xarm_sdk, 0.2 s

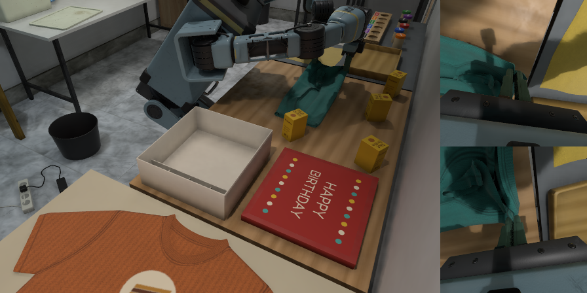R 601 48 69, 2 4 -100, 32 95 4, 4. L 474 93 71, 4 3 -100, 32 95 4, 6. Base. Camera 341 -1284 683, -16 75 -64, 98 20 0
right.set_servo_cartesian([601.1, 47.7, 69.1, 177.4, 0.2, 161.2])
right.set_gripper_position(27)
left.set_servo_cartesian([473.9, 93.4, 71.3, 177.8, 1.7, 161.2])
left.set_gripper_position(45)
base.move(0.0, 0.0, 0.0)

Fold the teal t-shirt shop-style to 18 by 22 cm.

right.set_servo_cartesian([597.3, 35.6, 86.6, 173.8, 0.0, 161.2])
right.set_gripper_position(8)
left.set_servo_cartesian([469.6, 80.7, 88.7, 173.4, 1.6, 161.1])
left.set_gripper_position(6)
